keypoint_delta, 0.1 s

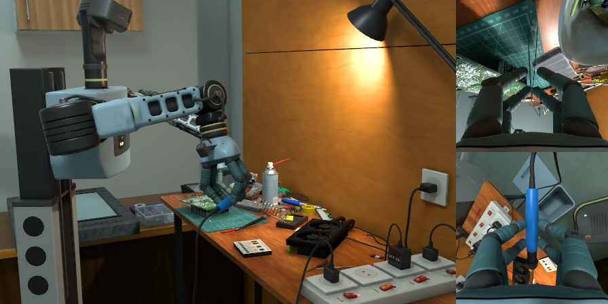R -1 290 1079, 21 96 -17, -91 25 33, 13, tips 18 -14 131, 19 15 130, -19 15 130, -19 -15 130. L 5 463 1803, 17 82 -55, 98 -9 18, 13, tips 19 15 131, 19 -14 131, -19 -8 131, -19 8 130. Base. Camera 517, 0 17 99, 100 1 0

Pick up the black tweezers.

R500500500488503505512496496t500524489i499460471m500461474r499539471 L500500500496500499504500501t500499500i500501500m500508497r500493497 B500500500
